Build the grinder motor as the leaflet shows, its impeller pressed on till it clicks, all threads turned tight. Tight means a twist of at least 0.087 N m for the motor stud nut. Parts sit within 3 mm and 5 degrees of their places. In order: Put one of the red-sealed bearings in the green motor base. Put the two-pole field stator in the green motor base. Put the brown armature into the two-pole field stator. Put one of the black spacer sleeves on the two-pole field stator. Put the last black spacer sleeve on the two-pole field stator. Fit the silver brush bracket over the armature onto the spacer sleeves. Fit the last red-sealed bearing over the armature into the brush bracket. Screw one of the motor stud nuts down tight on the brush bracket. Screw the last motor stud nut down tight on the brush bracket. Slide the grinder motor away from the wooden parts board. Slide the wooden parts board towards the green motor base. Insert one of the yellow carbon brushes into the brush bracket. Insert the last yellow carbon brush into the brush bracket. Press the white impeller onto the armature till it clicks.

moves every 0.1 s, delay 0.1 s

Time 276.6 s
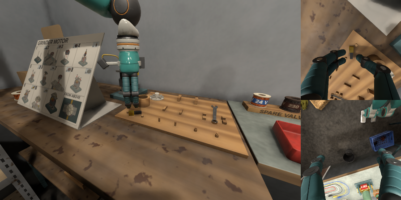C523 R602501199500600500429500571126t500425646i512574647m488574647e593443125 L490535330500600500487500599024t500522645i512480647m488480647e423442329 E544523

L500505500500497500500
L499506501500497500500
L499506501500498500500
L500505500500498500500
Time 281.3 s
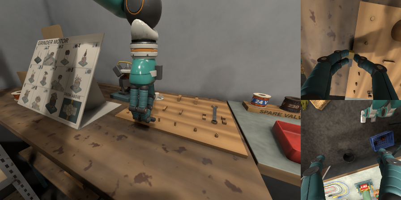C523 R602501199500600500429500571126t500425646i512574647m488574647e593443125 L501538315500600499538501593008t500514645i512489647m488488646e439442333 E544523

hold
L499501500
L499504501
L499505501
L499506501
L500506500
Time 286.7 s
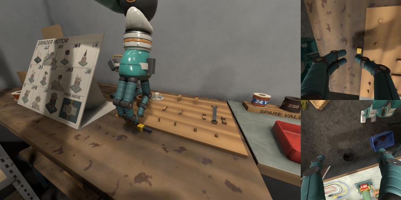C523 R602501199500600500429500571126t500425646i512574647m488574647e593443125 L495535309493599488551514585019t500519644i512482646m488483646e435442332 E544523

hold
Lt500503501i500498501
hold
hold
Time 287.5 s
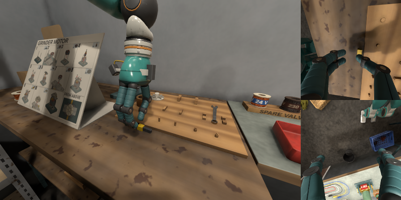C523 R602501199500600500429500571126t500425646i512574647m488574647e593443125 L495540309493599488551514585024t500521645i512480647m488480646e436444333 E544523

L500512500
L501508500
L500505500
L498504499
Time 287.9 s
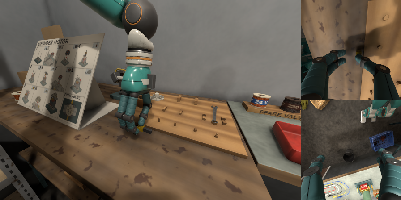C523 R602502199500600500429500571126t500425646i512574647m488574647e593443125 L496543310494599489551513585021t500518644i512480647m488480646e438444333 E544523

L496504496t500504502
L494504493
L492504491t500504502
L492504490t500505503
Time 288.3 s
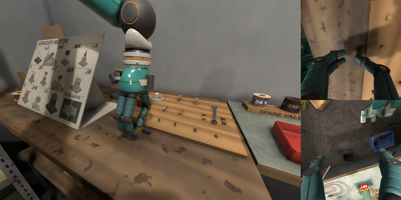C523 R602502199500600500429500571126t500425646i512574647m488574647e593443126 L494543307494599489551513585021t500518644i512480647m488480646e437444333 E544523

L493504491t500506503
L493504493
L495504495t500507503
hold
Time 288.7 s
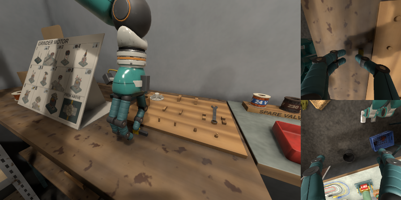C523 R602502199500600500429500571126t500425646i512574647m488574647e593443126 L492542304494599489551513585022t500519645i512480647m488480646e436444333 E544523

L498499500t500507503
L499492502500500501500t500509503
L503488504503500498500
L506489506506499496500t500500499
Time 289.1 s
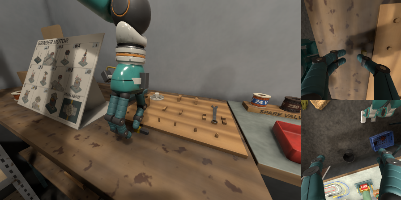C523 R602501199500600500429500571126t500425646i512574647m488574647e593443125 L492540305494599490551511585029t500526648i512480647m488480646e434443332 E544523

L506492507508499496500t500496498
L506495507507499496500
Lt500497499
L501499501502500499500
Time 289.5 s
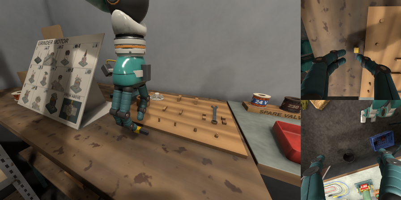C523 R602501199500600500429500571126t500425646i512574647m488574647e593443125 L495537308500600499550501587025t500522646i512480647m488480646e433442332 E544523

L500500500501500500500
hold
hold
L499493500496499502500
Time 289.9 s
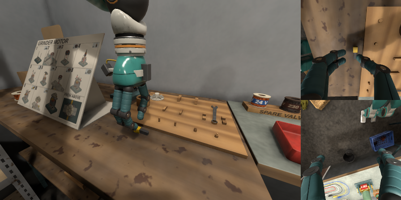C523 R602501199500600500429500571126t500425646i512574647m488574647e593443125 L495537308500600500550500587024t500522646i512480647m488480646e434442332 E544523

L498487500492498504500
L497493499492497504500
L496503498493498504500
L497505498495499503500
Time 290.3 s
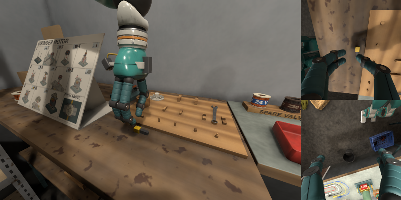C523 R602501199500600500429500571126t500425646i512574647m488574647e593443125 L493535307494599489547512588024t500522646i512480647m488480646e432442331 E544523

hold
hold
hold
hold
L500507500e504499501
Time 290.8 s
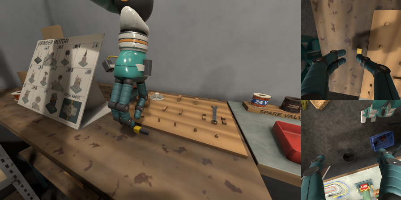C523 R602501199500600500429500571126t500425646i512574647m488574647e593443125 L493535307493599487546514588024t500522646i512480647m488480646e433442332 E544523

L500513500
L500515500
L500515500
L500513500
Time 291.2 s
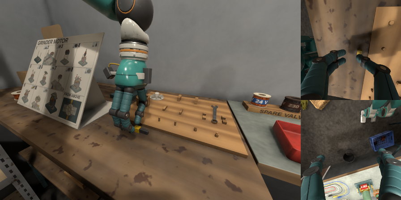C523 R602501199500600500429500571126t500425646i512574647m488574647e593443125 L493541307493599487546514587024t500522646i512480647m488480646e436443333 E544523

L500509500
L499506500
hold
L496505496
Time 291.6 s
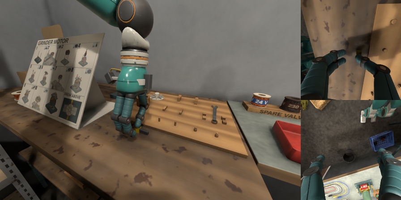C523 R602501199500600500429500571126t500425646i512574647m488574647e593443125 L493542307494599488546513588022t500519644i512480647m488480646e436444333 E544523

L494505492t500503502
L493505491t500504502
L493504493t500506503
L495504496t500507503
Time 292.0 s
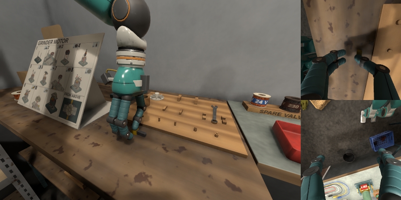C523 R602501199500600500429500571126t500425646i512574647m488574647e593443126 L491542305494599488546513588020t500517644i512480647m488480646e435444333 E544523

Lt500507503
L498499499t500507503
L499493500500500501500t500508503
L503489504503499498500
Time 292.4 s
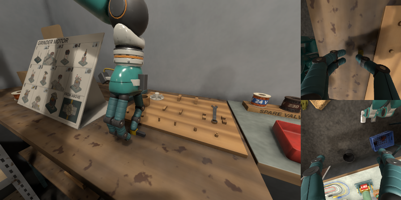C523 R602501199500600500429500571126t500425646i512574647m488574647e593443125 L491540304494599489546512588027t500525647i512480647m488480646e434443333 E544523

L506488507506499496500t500499499
L506492507508499496500t500496498
L506495507508499497500
hold
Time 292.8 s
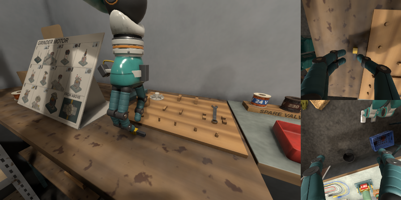C523 R602501199500600500429500571126t500425646i512574647m488574647e593443125 L494537307499600499545501589025t500522646i512480647m488480646e433442332 E544523

L501499501501500499500t500499500
hold
hold
hold
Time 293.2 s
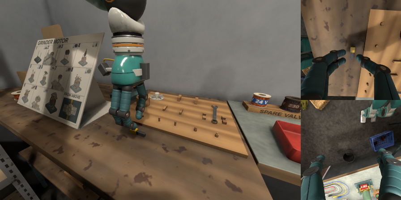C523 R602501199500600500429500571126t500425646i512574647m488574647e593443125 L494537308500600500545500589024t500521645i512480647m488480646e433442332 E544523

L500502501e504497499
L500504501e504498500
L501505501
L500506501
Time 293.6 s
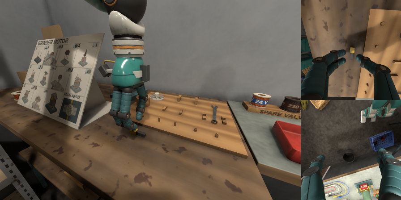C523 R602501199500600500429500571126t500425646i512574647m488574647e593443125 L494538308500600500545500589024t500521645i512480647m488480646e434441332 E544523

L501504502
L500505501
L500506501
L500506501
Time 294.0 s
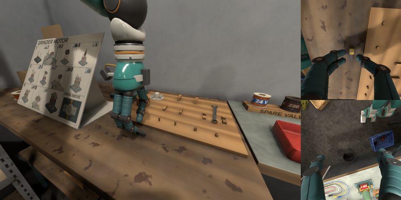C523 R602501199500600500429500571126t500425646i512574647m488574647e593443125 L494541309500600500545500589024t500521645i512480647m488480646e435442332 E544523

L500505500500501500500
L501505500
L501505500
L500506500
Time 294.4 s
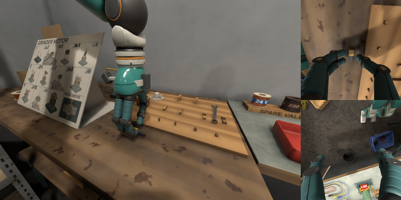C523 R602501199500600500429500571126t500425646i512574647m488574647e593443125 L494543309500600500546500589024t500521645i512480647m488480646e436443333 E544523

L499506500
L499505500
L500505500
L500505500
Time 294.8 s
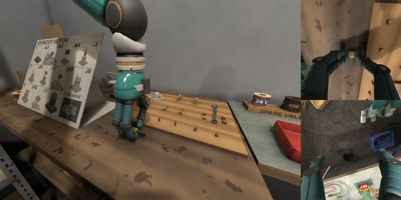C523 R602501199500600500429500571126t500425646i512574647m488574647e593443125 L494545309500600500546500589024t500521645i512480647m488480646e437445333 E544523

L500506500
L500506500
L500500500
hold
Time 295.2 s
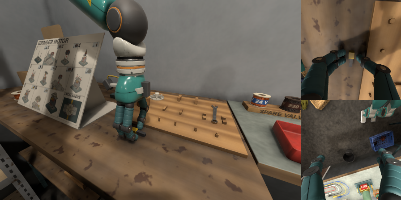C523 R602501199500600500429500571126t500425646i512574647m488574647e593443126 L494546309500600500546500589024t500521645i512480646m488480646e437445334 E544523

hold
hold
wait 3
L501500501t500496500i500504500m500504500
Lt500495500i500505500m500505500
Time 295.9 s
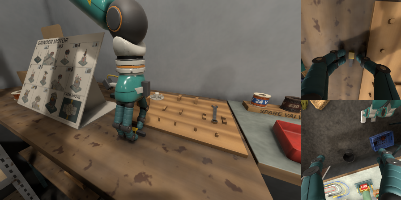C523 R602501199500600500429500571126t500425646i512574647m488574647e593443125 L494546309500600500546500589023t500521646i512480647m488481647e437445334 E544523

L500500500t500495500
Lt500495500i500505500m500505500
Lt500495500i500505500m500505500
Lt500495500i500505500m500505500
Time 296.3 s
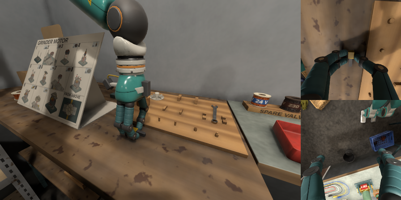C523 R602501199500600500429500571126t500425646i512574647m488574647e593443125 L494546309500600500546500589012t500515646i512485647m488486647e437445334 E544523

Lt500499500i500501500m500505500
Lt500497499i500502499m500502499
Lt500493497i500505498m500504498
Lt500489495i500508497m500506497
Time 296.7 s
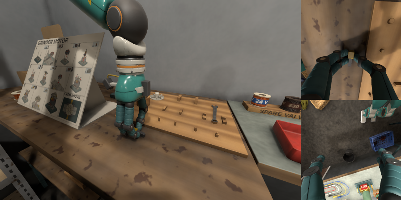C523 R602501199500600500429500571126t500425646i512574647m488574647e593443125 L494546309500600500546500589010t500514646i512486647m488488647e437445334 E544523

Lt500488495i500509497m500507497
Lm500508497
hold
hold
L500487500
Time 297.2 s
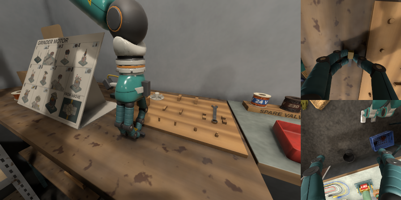C523 R602501199500600500429500571126t500425646i512574647m488574647e593443125 L494546309500600500546500589008t500512645i512487647m488488646e437445334 E544523

L500472500
L500460500
L499453500
L500448502e480482488
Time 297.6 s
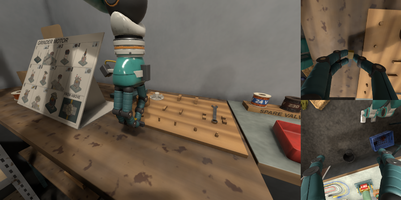C523 R602501199500600500429500571126t500425646i512574647m488574647e593443125 L494529309501600500546500589008t500512645i512487647m488488646e429439330 E544523

L500448505e484484486
L501448512
L500453520499500501500
L501458532
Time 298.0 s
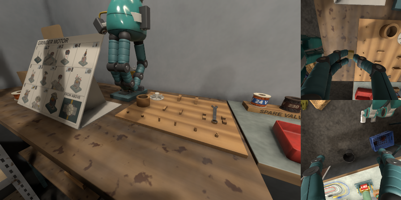C523 R602501199500600500429500571126t500425646i512574647m488574647e593443125 L495506314500600500546500589008t500512645i512487647m488488646e421434325 E544523

L501468541499500501500
L502481548t500490496i500510496
L502491553499499501500
L499497554
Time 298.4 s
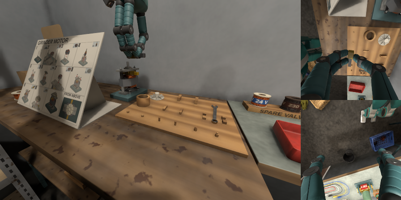C523 R602501199500600500429500571126t500425646i512574647m488574647e593443125 L495497332500600498546502589008t500512645i512487647m488488646e421434325 E544523

L495499554500500501500e509501504
L489500554500500501500e508500503
L485500552
L480500550500500500500
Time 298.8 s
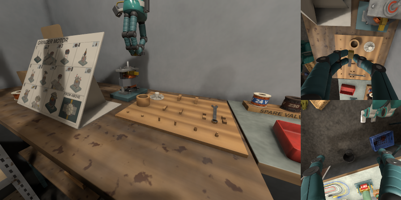C523 R602501199500600500429500571126t500425646i512574647m488574647e593443125 L492496355498600496545504589008t500513645i512487647m488488646e425435327 E544523

L475500548
L470501545500500501500
L466502542500500501500
L464505540500500501500
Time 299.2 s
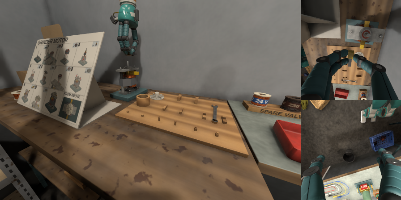C523 R602500199500600500429500571126t500425646i512574647m488574647e593443125 L480496376498600495545505589008t500513645i512487647m488488646e426438329 E544523

L464509538500500501500e506506504
L467518534499500501500e510509506
L472526529e510512507
L482532520
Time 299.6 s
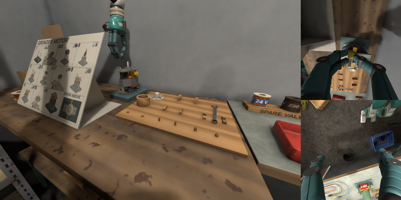C523 R602501199500600500429500571126t500425646i512574647m488574647e593443125 L465503392497600493545507589008t500513645i512487647m488488646e430443331 E544523

L489531512
L495527505
L498521501
L501512500
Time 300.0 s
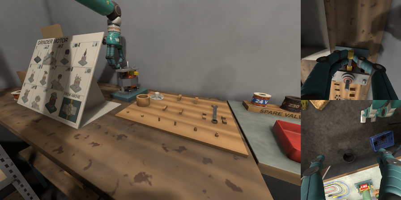C523 R602501199500600500429500571126t500425646i512574647m488574647e593443125 L461516397497600494545507589008t500513645i512487647m488488646e431447333 E544523

hold
hold
hold
hold
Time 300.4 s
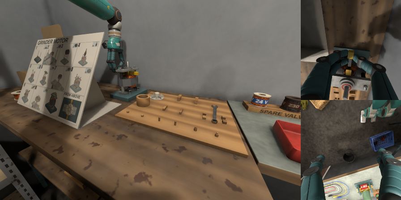C523 R602501199500600500429500571126t500425646i512574647m488574647e593443125 L461517397497600494545507589008t500513645i512487647m488488646e431448333 E544523

hold
L502501499500499501500
L503501498
L504501497
L504500497
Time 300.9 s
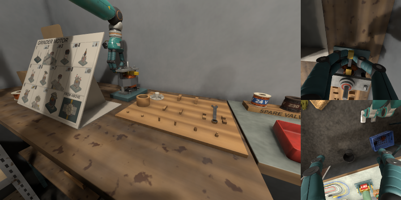C523 R602501199500600500429500571126t500425646i512574647m488574647e593443125 L462518396496600494544507589008t500513645i512487647m488488646e431447333 E544523

L505500498
L505500498
L505500497
L503500498
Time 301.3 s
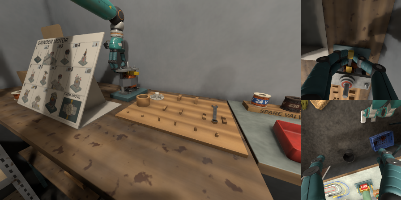C523 R602501199500600500429500571126t500425646i512574647m488574647e593443125 L464518395496600494544507589008t500513645i512487647m488488646e431447333 E544523

L501500499
hold
hold
L500500500t500493497i500507497m500506498
Lt500498499i500503499m500502499
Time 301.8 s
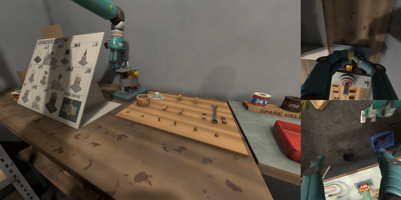C523 R602501199500600500429500571126t500425646i512574647m488574647e593443125 L465518394496600494544507589008t500513645i512487647m488488646e431447333 E544523

Lt500501500i500499500m500499500
Lt500502500i500498500m500498500
Lt500503500i500496500m500496500
Lt500504500i500496500m500495500
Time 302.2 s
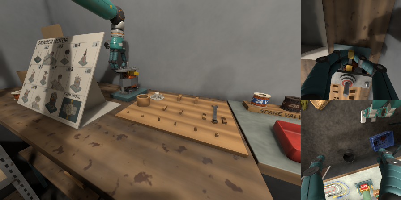C523 R602501199500600500429500571126t500425646i512574647m488574647e593443125 L465518394496600494544507589013t500515645i512485647m488486647e431447333 E544523

Lt500505500i500496500m500495500
Lm500496500
hold
hold
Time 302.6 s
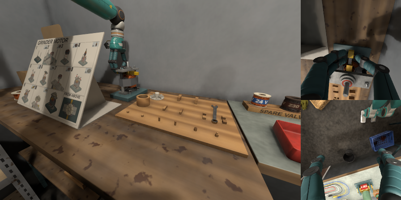C523 R602501199500600500429500571126t500425646i512574647m488574647e593443125 L465518394496600494544507589022t500520646i512481647m488481647e431447333 E544523

hold
L499500498
L497500497
L491499502
L486500507
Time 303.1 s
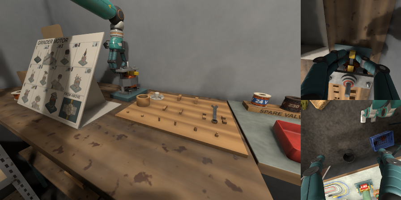C523 R602501199500600500429500571126t500425646i512574647m488574647e593443125 L463517394496600494544507589022t500520646i512481647m488481647e430447333 E544523

L485502506
L487502502
L491501496
L495500491
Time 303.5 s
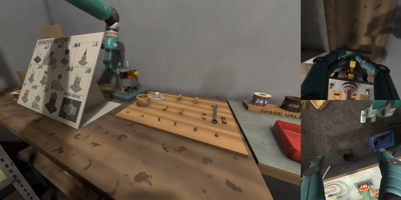C523 R602501199500600500429500571126t500425646i512574647m488574647e593443125 L457518395496600494544507589022t500520646i512481647m488481647e427447332 E544523

L500499491
L504500494
L506500497
L507500497
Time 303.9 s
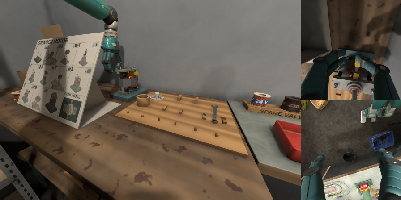C523 R602501199500600500429500571126t500425646i512574647m488574647e593443125 L458518392496600494544507589022t500520646i512481647m488481647e425447331 E544523

L507500497
L506500497
L506500497
L505500497
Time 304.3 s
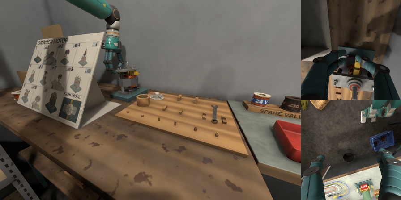C523 R602501199500600500429500571126t500425646i512574647m488574647e593443125 L461518391496600494544507589022t500520645i512481647m488481647e425446331 E544523

L504500498
L504500498
hold
hold
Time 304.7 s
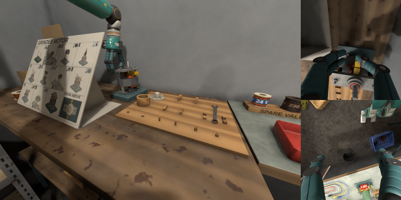C523 R602501199500600500429500571126t500425646i512574647m488574647e593443125 L461518390496600494544507590022t500520645i512481647m488481647e425446331 E544523

L499500501
L496500502
L496500502
hold
hold
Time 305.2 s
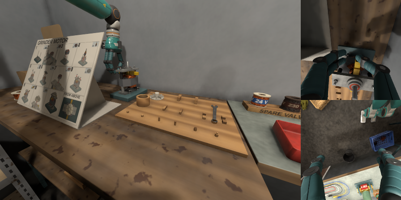C523 R602501199500600500429500571126t500425646i512574647m488574647e593443125 L460518391496600494544507589022t500520645i512481647m488481647e425446331 E544523

hold
L501488500t500504500i500496500m500496500
L505475498
L515467494500501499500e503486496
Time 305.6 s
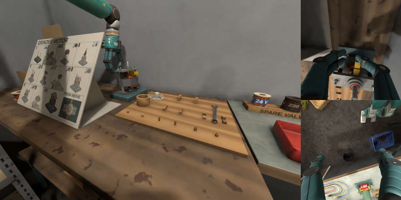C523 R602501199500600500429500571126t500425646i512574647m488574647e593443125 L460514391496600494544507589026t500522646i512479647m488479647e425445330 E544523

L526467489501502499500
L537474485501502500500
L545484482501503500500
L548491481501503499500
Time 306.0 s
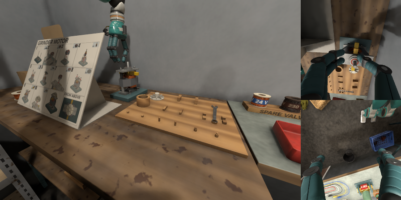C523 R602501199500600500429500571126t500425646i512574647m488574647e593443125 L476502385497600496548505588030t500524646i512477647m488477647e429440330 E544523

L549496481502503498500
L549503481502503498500
L548510481501503499500
L544520483501503499500e526500504
